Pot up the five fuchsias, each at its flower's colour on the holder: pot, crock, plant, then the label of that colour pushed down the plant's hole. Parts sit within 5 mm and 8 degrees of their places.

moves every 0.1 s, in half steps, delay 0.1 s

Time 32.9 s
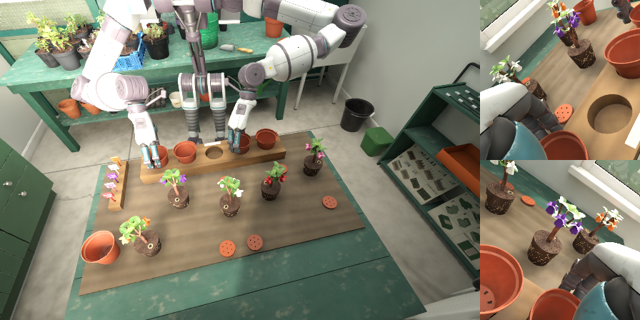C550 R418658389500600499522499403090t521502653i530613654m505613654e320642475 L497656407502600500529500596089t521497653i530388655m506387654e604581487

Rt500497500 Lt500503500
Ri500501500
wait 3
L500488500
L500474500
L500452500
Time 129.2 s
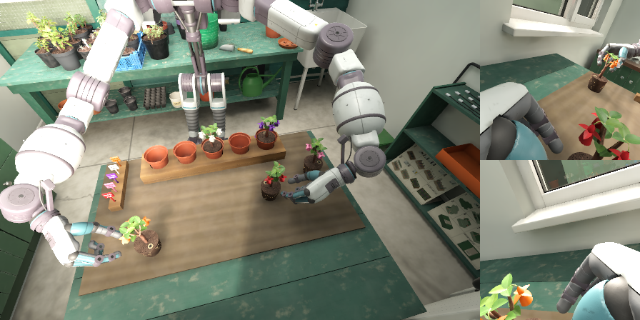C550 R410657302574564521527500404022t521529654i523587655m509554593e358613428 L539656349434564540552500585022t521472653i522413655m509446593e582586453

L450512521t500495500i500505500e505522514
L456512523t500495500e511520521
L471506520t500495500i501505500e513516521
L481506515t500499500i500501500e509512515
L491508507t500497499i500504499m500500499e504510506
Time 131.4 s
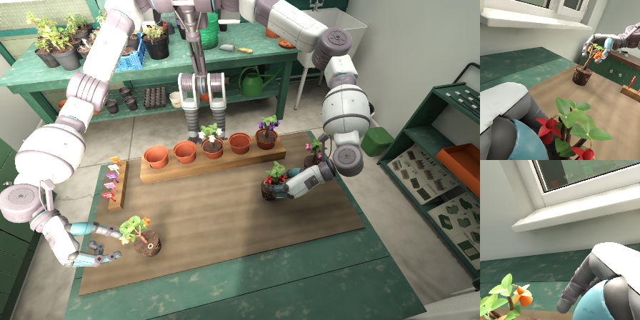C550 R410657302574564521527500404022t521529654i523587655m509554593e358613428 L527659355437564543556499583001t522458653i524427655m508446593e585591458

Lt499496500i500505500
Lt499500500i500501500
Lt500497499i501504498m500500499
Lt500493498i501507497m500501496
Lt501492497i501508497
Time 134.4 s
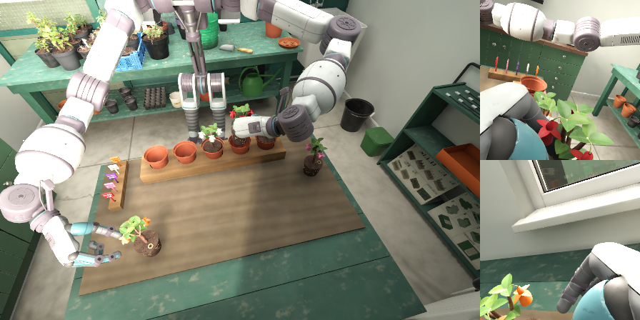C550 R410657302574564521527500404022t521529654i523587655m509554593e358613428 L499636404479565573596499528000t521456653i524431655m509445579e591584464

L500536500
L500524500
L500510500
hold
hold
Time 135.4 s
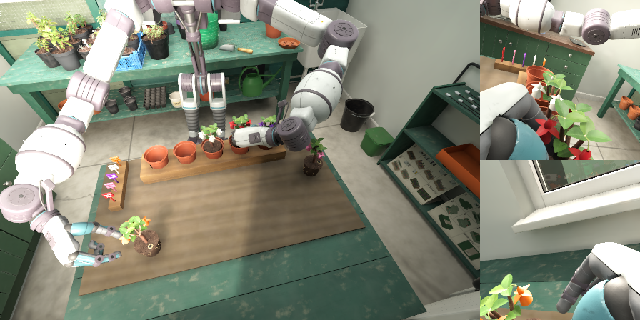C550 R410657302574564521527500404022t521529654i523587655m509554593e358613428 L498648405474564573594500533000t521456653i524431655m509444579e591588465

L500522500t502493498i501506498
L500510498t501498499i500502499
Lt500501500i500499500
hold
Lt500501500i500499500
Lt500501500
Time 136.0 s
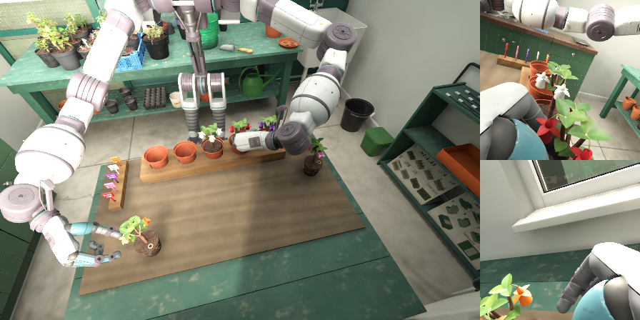C550 R410657302574564521527500404022t521529654i523587655m509554593e358613428 L498651405474564572594500534001t521457653i524429655m509444579e590589465

Lt500503500i499497500
Lt500506500i499492500m500501503
Lt500505500m500501504
Lt500502500i499496500m500501509
Li500499500m500500505
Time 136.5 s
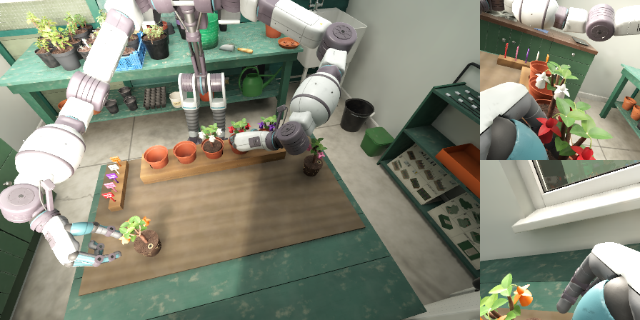C550 R410657302574564521527500404022t521529654i523587655m509554593e358613428 L498651405474564572594500534009t521463653i523422655m509445582e590589465

Lm500500503
Lm500500503
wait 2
Lt500497500i500504500m500500504
Lt500496500i500505500m500500504
Lt500496500i500505500
Lt500496500i501506500
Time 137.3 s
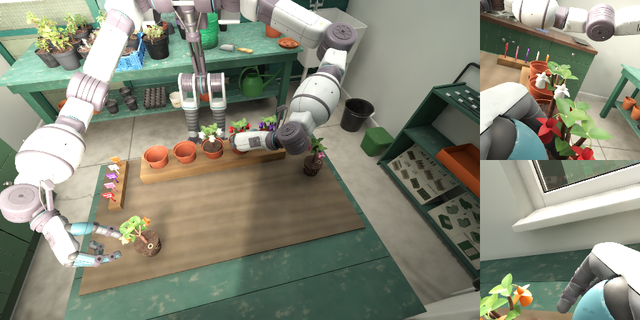C550 R410657302574564521527500404022t521529654i523587655m509554593e358613428 L498651405474564572594500534003t521459653i524425655m509446592e590589465

Lt500497500i501505500
Lt500497500i501506500
Lt500501500i500502499
Lt500497499i500505498m500500499
Lt501493498i501507497m500501496
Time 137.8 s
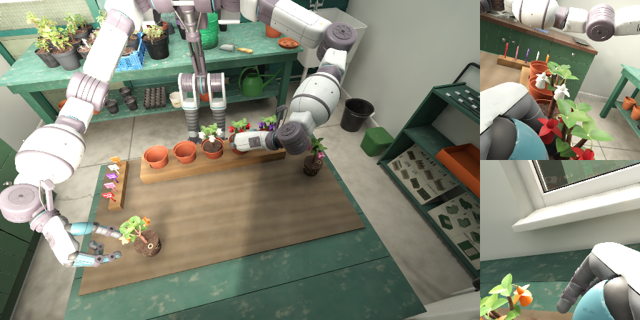C550 R410657302574564521527500404022t521529654i523587655m509554593e358613428 L498651405474564572594500534000t521458653i524430655m509446593e590589465

Lt501490497i501509497
Lm500500496
Lm500500496
Lm500500496
Lm500500496
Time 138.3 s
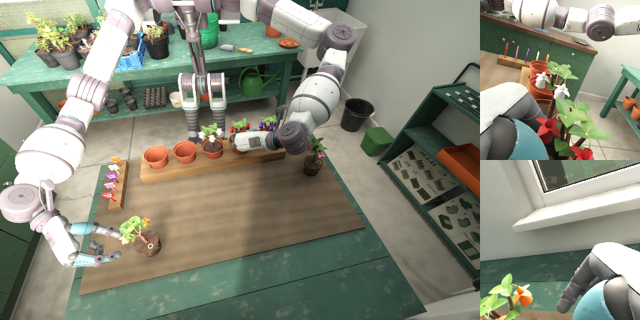C550 R410657302574564521527500404022t521529654i523587655m509554593e358613428 L498651405474564572594500534000t521456653i524431655m509446587e590589465

Lm500500496
L500496500
L500488500500502500500m500500496
L498484500500504500500
L498486500500508500500
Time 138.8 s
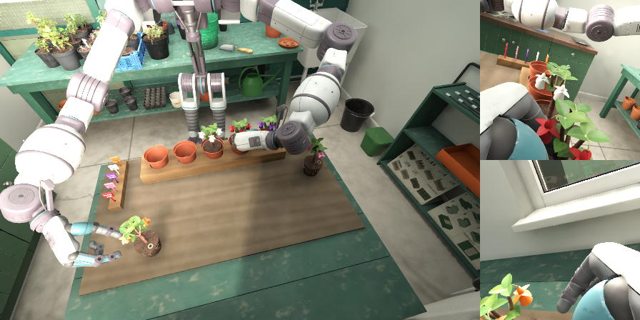C550 R410657302574564521527500404022t521529654i523587655m509554593e358613428 L498649405475564573594500533000t521456652i524431655m509446581e590588464

L498490500500508500500m500499498
hold
L500498498
hold
hold
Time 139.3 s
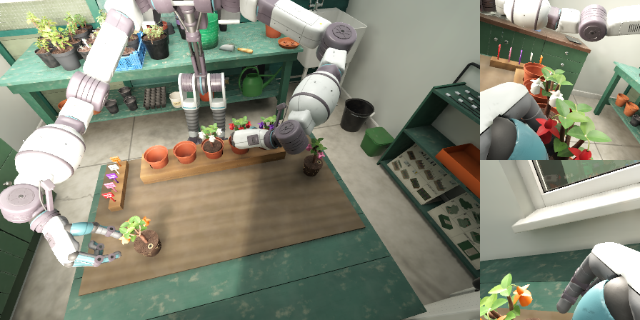C550 R410657302574564521527500404022t521529654i523587655m509554593e358613428 L498648405478564574596500529000t521456652i524431655m509445579e590588463

L500504500500496500500
L502510500498492500500
L504514502498492500500
L502516502t501494498i501506498
L500512500500498500500t500498499i500502499
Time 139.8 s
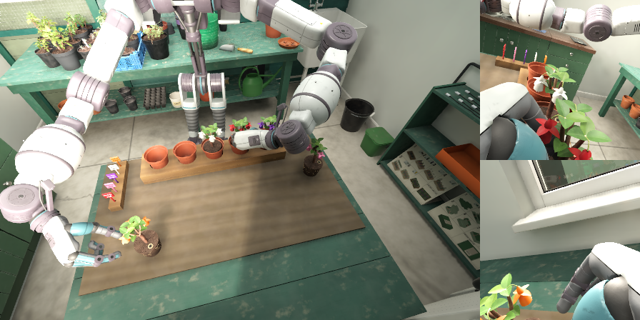C550 R410657302574564521527500404022t521529654i523587655m509554593e358613428 L499650405474565572594500534000t521456652i524431655m509445579e591589465

Lt500501500i500499500
hold
Lt500501500i500499500
Lt500501500i500499500
Lt500503500i500497500
Lt500506500i499492500m500500502
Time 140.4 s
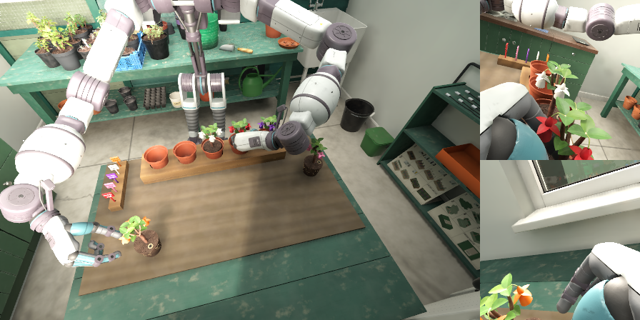C550 R410657302574564521527500404022t521529654i523587655m509554593e358613428 L498651405474564572594500534001t521458653i524429655m509445579e591589465

Lm500500505
Lt500503501i499495500m500503507
Lt500500501m500501509
Lm500500506
Lm500499505
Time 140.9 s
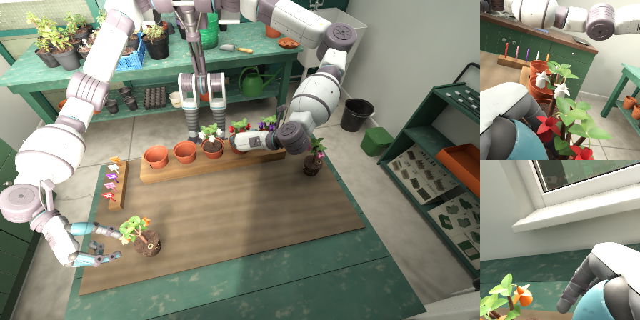C550 R410657302574564521527500404022t521529654i523587655m509554593e358613428 L498651405474564572594500534008t521463653i523421655m509447588e591589465

hold
Lm500500503
hold
Re490492499
Re482484499
Re480480497
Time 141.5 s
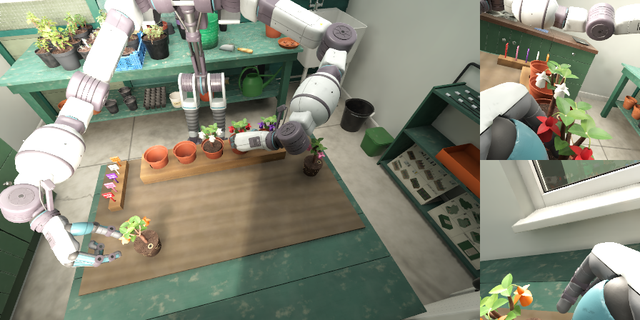C550 R410657302574564521527501404022t521529654i523587655m509554593e356611427 L499651405474564572594500534008t521462654i523421655m509446592e591589465

Re480482497
Re482482497
R500500500e484482497
R500496498e484480495
Re486480495
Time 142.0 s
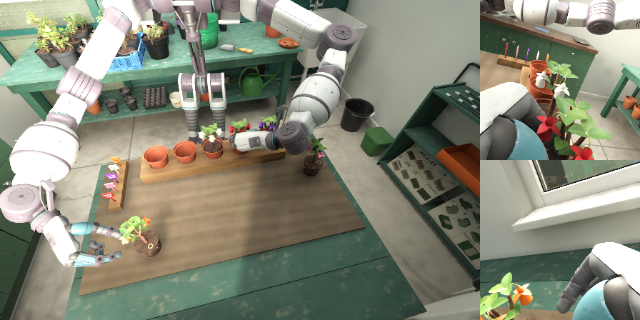C550 R410656302574564521527500404022t521529654i523587655m509554593e352606427 L499651405474564572594500534008t521462654i523421655m509446592e591589465

Re488482497 L500500502
hold
hold
hold
hold
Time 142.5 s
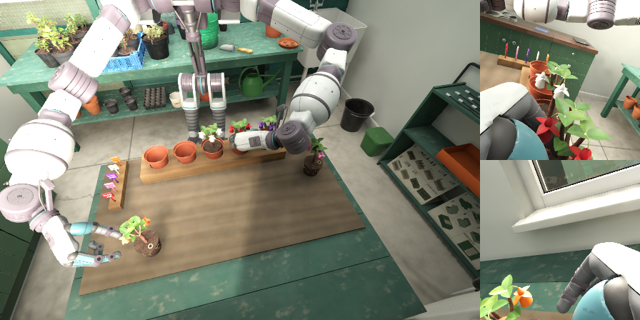C550 R410657302574564521527501404022t521529654i523587655m509554593e350604426 L498651405474564572594500534008t521462654i523421655m509446592e591589465

hold
R500500506500508500500 L505496484t501502500i500499500
R501500514500516500500 L512490469t500505500i499495500e489494481
R500500522500530500500 L519484455t500506500e486492475
R502496526498540500500e386494556 L521482451m500500501e484494473
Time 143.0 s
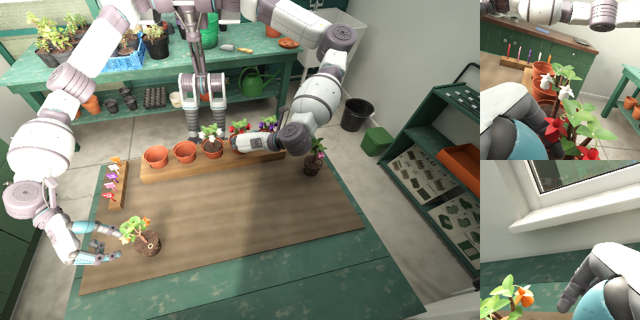C550 R411657303575565515519501402022t521529654i523587655m509554593e339607432 L500650400474564572594500534012t521465654i523419655m509446592e589588462

R504498528498540500500e401470543 L525482458i500498500e486496477
R504496522498530498500e436462524 L528484472
R507500515500520498500e461462509 L531486482
R505502510500518498500e472458502 L529488486
R503502510500518500500e476458500 L529488486
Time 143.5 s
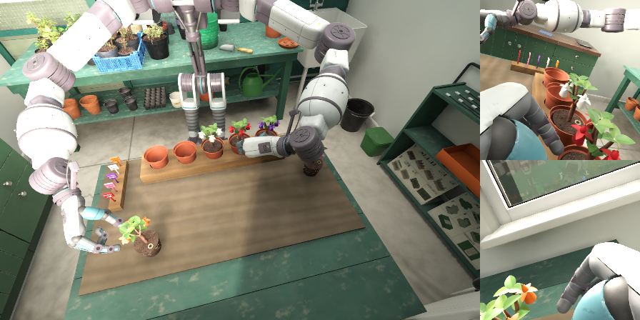C550 R411656308576564493491500400022t521529654i523587655m509554593e322598438 L507645392474564572594500534017t521468654i523416655m509446593e587587459

R501496510500518500500e480462501 L527484486
R503500514502516500500 L527484488
R507504517502518498500 L529488490i500499500
R507500515500524500500 L537482487t500503500i499497500
R503498514500528500500 L545478487
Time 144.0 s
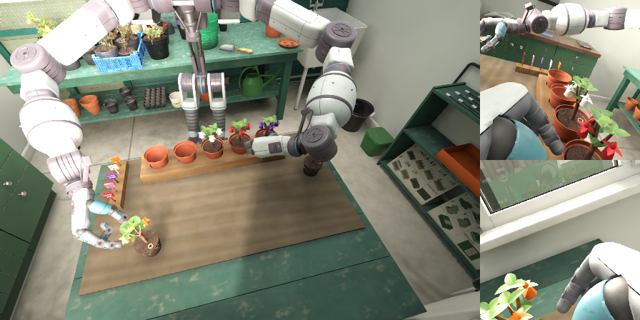C550 R412657311574564481474501403022t521529654i523587655m509554593e318599442 L515641389474565572594500534017t521468654i523415655m509446593e587585459

R501498514500530500500 L549476489
R503498516498530500500 L551476489
R507502521498534500500 L559472488e504482500
R510504525500546500500 L581464486e506476500
R510502527500548500500e541578523 L601456485500490500500e515474513
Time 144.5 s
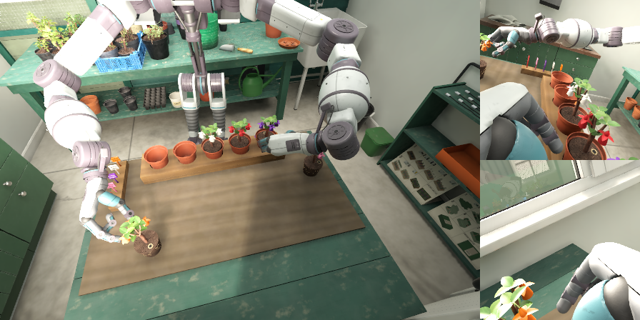C550 R413657315566564460448500415022t521529654i523587655m509554593e320618450 L529635386474565572594500534021t521471654i522413655m509446593e589582460

R512500527498536500500 L607456487500470500500
R509500521498522500500 L609458493502450500500
R505500512 L610462498500438500500
L612470500500432500500e561470610
R500500500 L614480498500428500500e556468614
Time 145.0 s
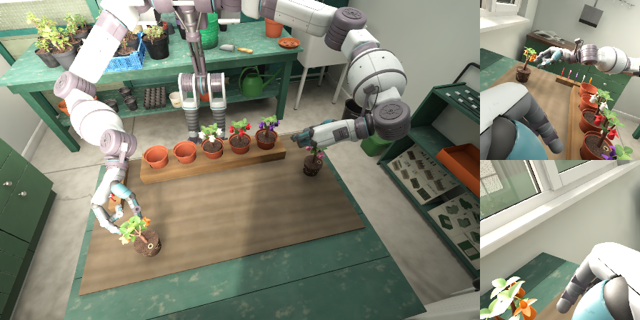C550 R414656319555563446430500429022t521529654i523587655m509554593e325626453 L556624382449564557575500566021t521471654i522413655m509446593e601575479

L612496498500430500500e547472607
L604522499500438500500
L590548498498452500500
L575580495498474498500
L557604494
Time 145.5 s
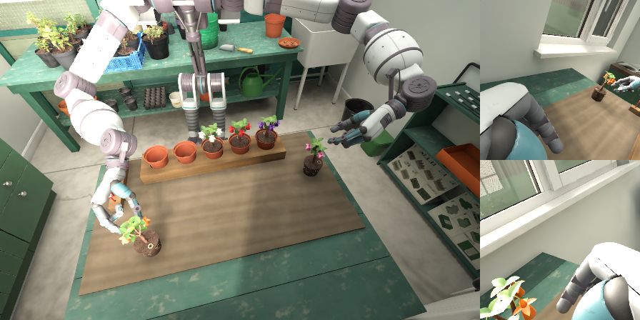C550 R414656319555564446430500429022t521529654i523587655m509554593e325626453 L582628380427564524532500595021t521471654i522413655m509446593e608573496

L532616494
L516608497500500500500
L506580500e485546481
L502546502e491536491
L498520502
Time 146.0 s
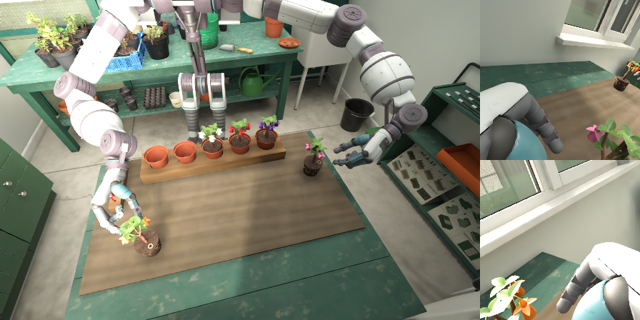C550 R414656319555564446430500429022t521529654i523587655m509554593e325626453 L589652379427564523531501595021t521471654i522413655m509446593e604585490

hold
L498502500
hold
hold
R508502495
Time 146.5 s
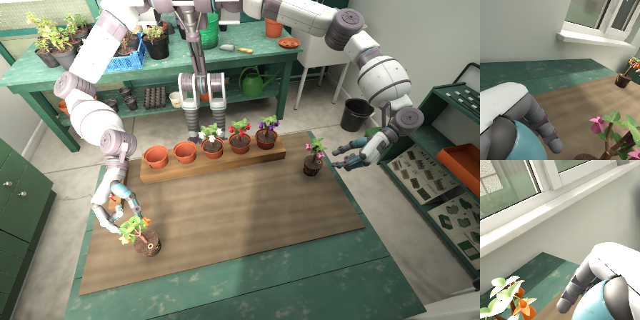C550 R414657319555564446430500429022t521529654i523587655m509554593e325626453 L589654379427564523531500595021t521471654i522413655m509446593e604585490

R519506489502500502500
R531512480
R540516471t501504500i500498500
R542518467t500507500i500495500e548502471
R538514469
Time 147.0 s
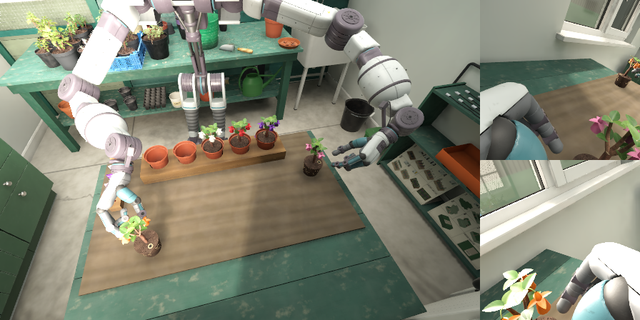C550 R421659314555565447430500428020t521530654i523586655m509554593e334628447 L589654379427564523531500595021t521471654i522413655m509446593e604585490

R528508474t500505500i500495500
R517510485t500502499i500498499
R507504492t501506499i501494499m500500498
Rt500501500i500499500m499500500
Rt500503499i500497500m500500499
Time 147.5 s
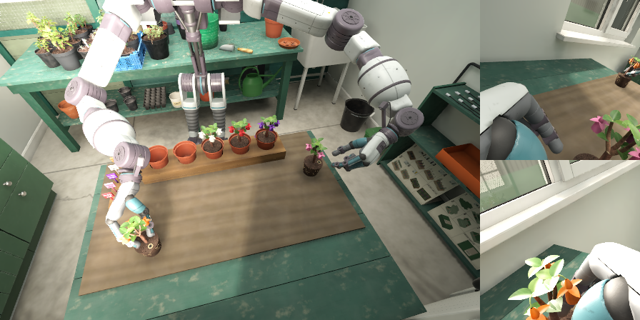C550 R427661309554565446430500429008t522538653i523579654m509554592e340628444 L589654379427564523531500595021t521471654i522413655m509446593e604585490

Rt500505499i501495499m500500497
Rt500498500i500501500m500500501
hold
Rt500499501i500501501
Rt500503501i500498501
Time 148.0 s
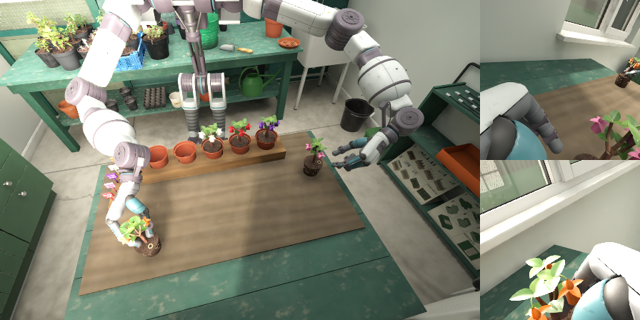C550 R427661309554565446430500429008t522538653i523579654m509554592e340628444 L589654379427564523531500595021t521471654i522413655m509446593e604585490

Rt500504500
Rt499505500i500495500
Rt500505500i501494500
Ri501494500
Rt500505500i501495500
